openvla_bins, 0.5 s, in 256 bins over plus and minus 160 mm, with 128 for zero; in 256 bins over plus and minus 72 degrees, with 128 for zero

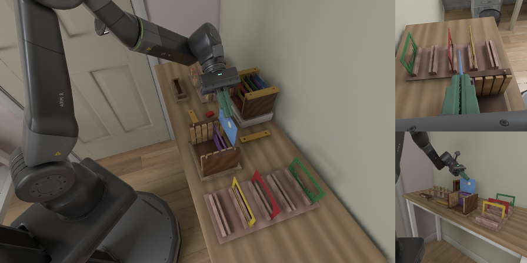R 86 -52 515, 28 96 -8, -95 27 -14, 1. Camera 576, -6 -63 -78

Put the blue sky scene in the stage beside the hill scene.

130 149 154 128 128 128 0
